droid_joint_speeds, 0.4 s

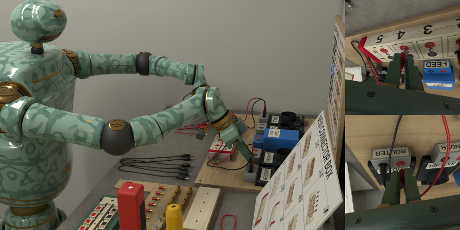R joints 89 10 -68 59 69 -88 71, 745 -87 71, 57 0 -82, -2 100 -1, 10. L joints 94 35 -83 87 98 -68 27, 654 107 74, 41 -41 -82, 70 72 -1, 9. Torso joints 241. Base. Camera 653 -1241 625, -11 93 -34, 99 10 -3

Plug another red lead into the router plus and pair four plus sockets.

[-0.03, -0.01, -0.01, -0.02, -0.03, 0.04, -0.02, 1.00, -0.04, 0.00, 0.00, -0.01, -0.03, 0.03, -0.02, 1.00, 0.000, 0.000, 0.000, 0.000]
